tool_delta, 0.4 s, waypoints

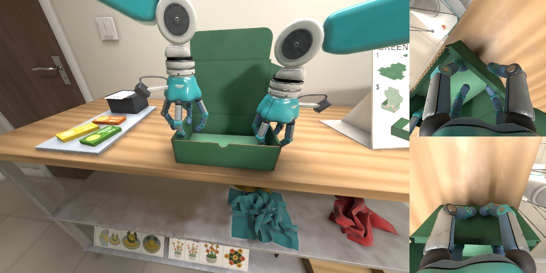R 163 203 295, -1 100 2, -80 1 -60, 12, tips 0 -13 118, 14 0 119, 0 13 118, -12 0 118. L -51 169 323, 0 100 1, -99 0 14, 49, tips 0 31 123, 31 0 123, 0 -32 123, -32 0 123. Base. Head 12 32. Camera 240, 0 53 85, 100 0 0

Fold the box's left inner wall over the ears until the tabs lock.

R488486496535475502508t500495502i500500501m500504502r498500501 L500502500500500500500i500500500m500501500r499500500 B500500500
